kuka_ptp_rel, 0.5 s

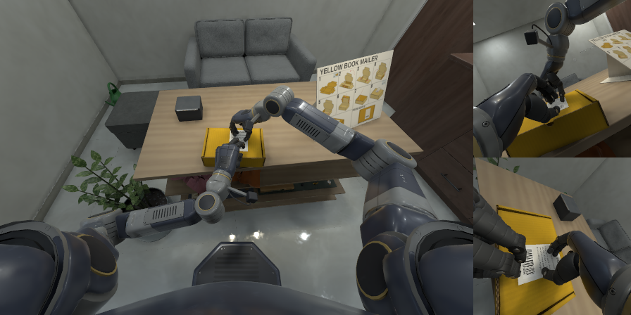R joints 28 72 -77 84 70 -62 1, 550 -17 81, 1 2 -100, 63 78 3, 34, tips 17 21 124, 24 70 125, 7 70 124, -10 40 63, -21 39 57. L joints 48 37 -117 118 129 65 -87, 452 -15 102, 71 -33 -62, -65 1 -76, 15, tips 15 -32 124, 24 -62 126, 6 -62 125, -10 -40 66, -21 -39 60. Torso joints 502. Base. Head 0 54. Camera 101 -1 553, 58 0 -81, 0 -100 0

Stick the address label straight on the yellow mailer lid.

R: PTP_REL {A1 0.05, A2 0.04, A3 0.05, A4 0.04, A5 0.07, A6 -0.05, A7 -0.03}
R: GRIP(38.8)
R: SET_thumb({thumb_x -2.0, thumb_y -4.8, thumb_z 1.0})
R: SET_index({index_x -0.1, index_y 3.5, index_z 0.2})
R: SET_middle({middle_x 0.0, middle_y 2.5, middle_z 0.4})
R: SET_ring({ring_x 0.0, ring_y 0.0, ring_z 2.2})
R: SET_little({little_x -0.2, little_y 0.0, little_z 1.5})
L: PTP_REL {A1 -6.26, A2 2.47, A3 9.30, A4 -0.51, A5 10.39, A6 1.82, A7 -11.33}
L: GRIP(2.3)
L: SET_thumb({thumb_x 0.5, thumb_y -7.3, thumb_z -1.8})
L: SET_index({index_x -0.5, index_y 4.2, index_z -1.6})
L: SET_middle({middle_x 0.0, middle_y 3.0, middle_z -1.5})
L: SET_little({little_x -0.8, little_y -0.3, little_z -1.1})
